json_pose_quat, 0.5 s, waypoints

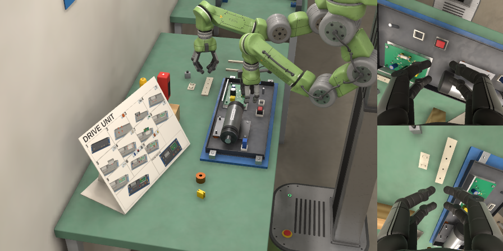R 570 -75 131, -2 5 -100, -95 -32 1, 15, tips 19 -16 145, 18 15 145, -18 15 144, -18 -15 144. L 367 75 116, 1 -14 -99, -31 94 -13, 35, tips 18 25 147, 18 -25 147, -18 -25 147, -18 25 146. Base. Camera 247 1752 1246, 17 -78 -61, -98 -20 -2
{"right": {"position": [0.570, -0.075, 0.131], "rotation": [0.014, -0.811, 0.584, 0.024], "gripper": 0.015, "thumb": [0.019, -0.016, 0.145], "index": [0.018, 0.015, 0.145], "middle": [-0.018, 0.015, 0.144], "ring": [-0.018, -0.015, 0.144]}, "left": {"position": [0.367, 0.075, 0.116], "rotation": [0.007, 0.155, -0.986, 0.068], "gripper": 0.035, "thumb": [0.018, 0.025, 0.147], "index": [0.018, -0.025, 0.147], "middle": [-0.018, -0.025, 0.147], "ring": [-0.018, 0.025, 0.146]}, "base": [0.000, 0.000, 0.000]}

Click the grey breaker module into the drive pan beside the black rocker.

{"right": {"position": [0.617, -0.121, 0.119], "rotation": [0.050, -0.576, 0.815, 0.035], "gripper": 0.022, "thumb": [0.018, -0.019, 0.147], "index": [0.018, 0.019, 0.147], "middle": [-0.018, 0.019, 0.147], "ring": [-0.018, -0.019, 0.146]}, "left": {"position": [0.461, 0.151, 0.133], "rotation": [-0.023, 0.298, -0.953, 0.048], "thumb": [0.018, 0.026, 0.146], "index": [0.018, -0.025, 0.146]}}
